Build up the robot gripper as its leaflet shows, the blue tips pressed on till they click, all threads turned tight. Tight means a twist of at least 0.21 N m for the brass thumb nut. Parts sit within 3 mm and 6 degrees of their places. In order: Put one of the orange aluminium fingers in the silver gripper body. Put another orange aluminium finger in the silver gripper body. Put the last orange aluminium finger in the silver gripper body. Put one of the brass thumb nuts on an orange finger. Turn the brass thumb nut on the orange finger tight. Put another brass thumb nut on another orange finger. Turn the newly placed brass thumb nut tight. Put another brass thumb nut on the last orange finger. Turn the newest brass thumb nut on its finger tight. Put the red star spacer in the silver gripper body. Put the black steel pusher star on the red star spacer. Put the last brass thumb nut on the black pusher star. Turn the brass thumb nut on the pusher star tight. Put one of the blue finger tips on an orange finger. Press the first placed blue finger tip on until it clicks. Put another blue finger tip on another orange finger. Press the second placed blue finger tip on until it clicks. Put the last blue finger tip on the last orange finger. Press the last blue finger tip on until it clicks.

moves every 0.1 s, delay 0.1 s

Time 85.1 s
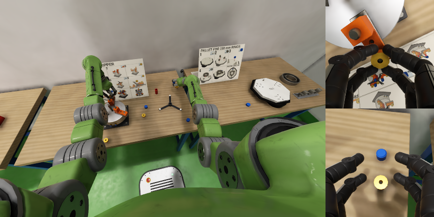C557 R532667432471563572593500538045t518469646i518531646m482531646r482470646e548609311 L407651376500600500409500542005t519511646i518490646m482490646r482511646e429598302

L500499498501555500500t500497499i500505498m500504499r500494498
L500500498500555501500t499496499i500506497m500505498r500493498
L501499498501555501500
L501499499501555500500
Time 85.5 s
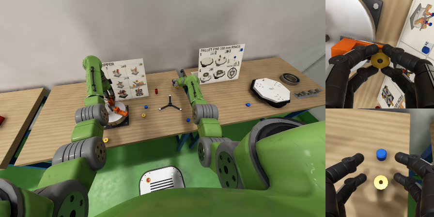C557 R532667432471563572593500538045t518469646i518531646m482531646r482470646e548608311 L407651376500600500468500595004t519510646i518491646m482491645r482510646e429600302

L500499499500542500500t500498499i500504498m500503499r500496498
L501499498500521500500t500502500i500499499m500498500r500501499
L501499498t500506501i500494500m500493501r500506500
Lt500507501i500493501m500491501r500507501
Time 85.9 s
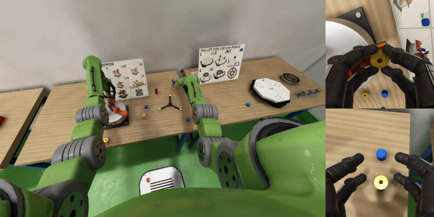C557 R532667432471563572593500538045t518469646i518531646m482531646r482470646e548608312 L407651376500600500516500599005t519510646i518489646m482491645r482510646e429601302

Lt500506501i500493501m500491502r500507501
Lm500491502r500504501
Lt500501500i500499500m500491502
Lm500490502
R500498498 L500498496500495500500m500490502
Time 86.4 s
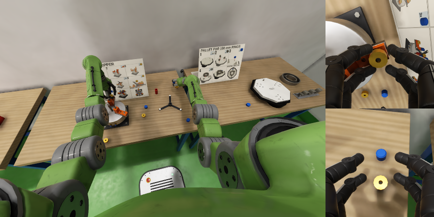C557 R532667432471563572593500538045t518469646i518531646m482531646r482470646e548609311 L407651376500600500517500599020t519518647i518482647m482487646r482518647e429600302

L500496496500488500500m500489502
L500496496500474500500
L501498496500457500500m500490502
L501500497500447500500m500492501
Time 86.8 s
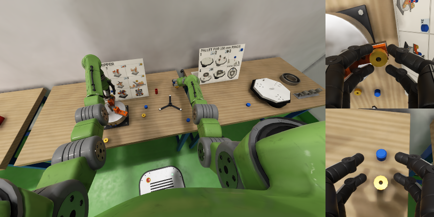C557 R532667432471563572593500538045t518469646i518531646m482531646r482470646e548608311 L407650376500600500504500600020t519518647i518482647m482483646r482518647e429600302

L501499498500444500500
L501500498500444500500m500504499
L501500497500443500500i500496501m500507499
L501500497500443500500i500495501
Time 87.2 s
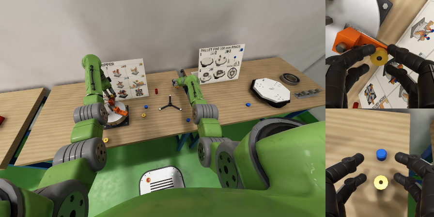C557 R532667432471563572593500538045t518469646i518531646m482531646r482470646e548608311 L407650376500600500433500575016t519518647i518486646m482475648r482518647e429598302

L500499497500444500500i500494502
L500499497500444500500i500498501
L500499498500444500500
L500499499500444500500i500501499
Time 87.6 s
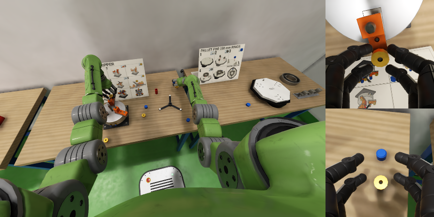C557 R532667432471563572593500538045t518469646i518531646m482531646r482470646e548608311 L407650376500600500400500500020t519518647i518481647m482482647r482518647e429595301

L500499499500444499500
L500499498500444499500
L500499498500445500500
L501499498500445500500
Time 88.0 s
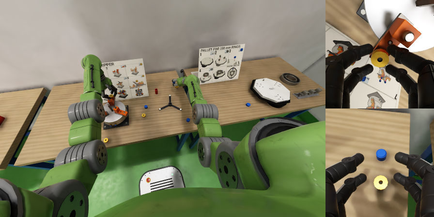C557 R532667432471563572593500538045t518469646i518531646m482531646r482470646e548608311 L407650376500600500441500419020t519518647i518482646m482482647r482518647e429590301

L501499498500444500500
L500498498500444500500
L500498498500444500500
L500499498500444500500
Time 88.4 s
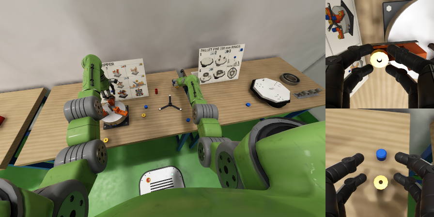C557 R532667432471563572593500538045t518469646i518531646m482531646r482470646e548608311 L407650376500600500521500402020t519518647i518482646m482482647r482518647e429585301

L501500497500444500500
L501500497500444500500
L501500497500445500500r500505501
L501500497500444500500r500505501
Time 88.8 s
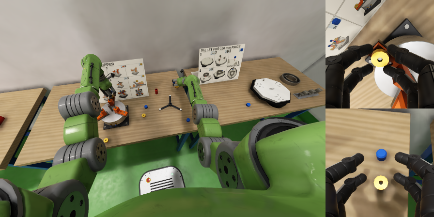C557 R532667432471563572593500538045t518469646i518531646m482531646r482470646e548608311 L407650376500600500586500450020t519518647i518482646m482482647r482515646e429580301

L500499498501444500500r500502500
L500499499500444500500r500500499
L500499498500444500500r500499500
L500500498500452500500t500495500i500504500m500505500r500495500
